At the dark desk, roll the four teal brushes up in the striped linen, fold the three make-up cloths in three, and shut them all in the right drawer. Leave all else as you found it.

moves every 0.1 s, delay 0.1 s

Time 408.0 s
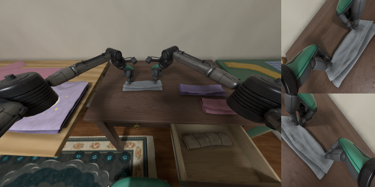C547 R518602371499598480466519592000t515540626i516557627m506543570r490540562l479540556e567546284 L479602372499597478459479411000t516464626i516446626m506456574r490460565l479461559e419545288 E503532

Rm500500497l500500498 Lm500500497r500500497
R500499498m500500497r500501497l500501498 L498501498m500500497r500500497l501499498
R500497498499500500500m501500497r500501497l500501498 L498499498m500500497l500500498
R500494498498500500500m501500497l500501498 L498495497499500500500m500500497r500500497l500500498
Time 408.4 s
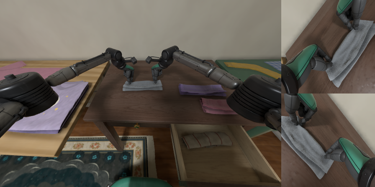C547 R518601371499598480466519592000t515540626i516557627m506544566r490541559l478541553e568546283 L478602372499597478459479411000t517465626i517448626m506456570r491460562l479460556e419545288 E503532

R499491497497500500500r500501498l500501498 L497492497498500500500m500500497l500500498
R499489496497500500500m500501498 L497490496497500500500m500500497r500500497l500499498
R499488495496500500500r500501499 L497489496497500500500m500500497l500499498
R499488495496500500500r499502499 L497488495497500500500m500500497r499499498l500499498
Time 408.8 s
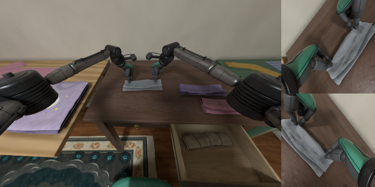C547 R518598370499597476466522591000t515540626i516557627m507544564r490542556l478542551e566544284 L478599372499597475459476412000t517465626i517448626m506456566r491460559l479460553e419544288 E503532

R499487495496500500500 L497488494497500500500m500499498e525489507
R500488494496500500500 L497489493496500500500m500499498l500499499e525489507
R500488493496500500500e499492501 L497489493496500500500r500499499l500499499
R500491492497500500500 L498491493497500500500
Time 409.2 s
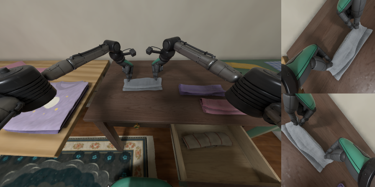C547 R518593369498595470466528590000t515540626i516557627m507545563r489543556l478542551e565541285 L478594370499595470459472413000t517465626i517448626m506455563r490459557l478459552e419540289 E503532

R500490493497500500500 L497492493497500500500r500499499
R500493493 L497494493r500498499
R500495494498500499500 L497495494498500500500
R500498496
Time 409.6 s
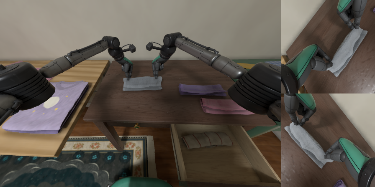C547 R518589366498594467466531589000t515540626i516556627m507545563r489543556l478542551e565539285 L478590368499594467459469414000t517465626i517448626m506455562r490457556l478458551e419539289 E503532

R500499497
L498501497
hold
hold
hold
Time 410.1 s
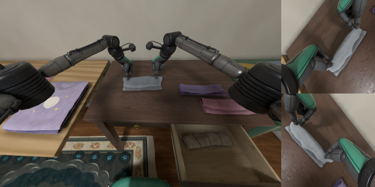C547 R518589366499594466466532589000t515540626i516556627m507545563r489543556l478542551e565538285 L478590368498594466459468414000t517465626i517448626m506455562r490457556l478458551e419538289 E503532

R500499497 L497500496
R500497496499500500500 L497498495499500500500
R500495494 L497495494
R500493492499500500500 L497494493499500500500
R500492491499501500500 L497493492499500500500
